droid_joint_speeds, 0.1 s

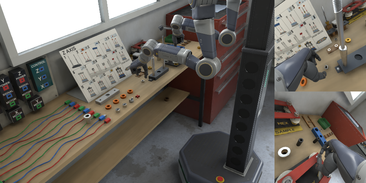R joints -65 12 48 93 -45 -92 74, 436 -175 74, 0 0 -100, 46 -89 0, 5, tips 18 32 107, 18 60 108, 7 44 64, -10 42 58, -22 41 52. L joints -46 -12 53 102 23 -60 -6, 428 223 53, -1 -17 -98, -100 2 0, 27, tips 15 -18 124, 15 -76 125, 6 -43 74, -10 -40 66, -22 -39 60. Torso joints 669. Base. Camera -366 1196 698, 56 -65 -51, -79 -61 -8

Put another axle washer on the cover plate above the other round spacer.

[0.00, 0.00, -0.01, -0.04, 0.00, 0.02, 0.04, 1.00, 0.000, 0.000, 0.000, 0.000, 0.000, 0.000, 0.000, 0.000, 0.000, 0.000, 0.000, 0.000, 0.000, 0.000, 0.000, 0.00, 0.00, 0.00, 0.00, 0.00, 0.00, 0.00, 0.72, 0.000, 0.000, 0.000, 0.000, 0.000, 0.000, 0.000, 0.000, 0.000, 0.000, 0.000, 0.000, 0.000, 0.000, 0.000, 0.000, 0.000, 0.000, 0.00]
